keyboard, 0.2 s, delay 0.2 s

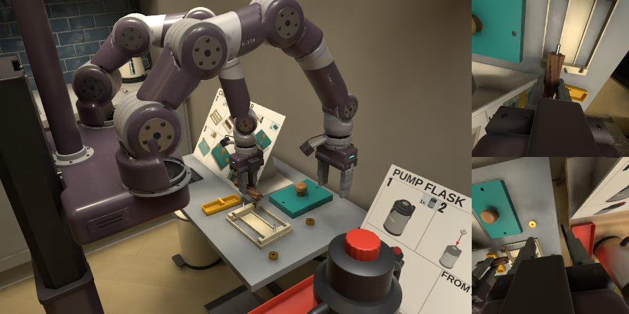R 231 509 792, 1 100 1, 55 0 -84, 64. L 6 592 936, 0 100 1, -81 0 -58, 26. Base. Camera 673, -2 46 89, 100 5 0

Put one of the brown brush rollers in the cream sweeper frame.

L> d20 f3 s21 x9
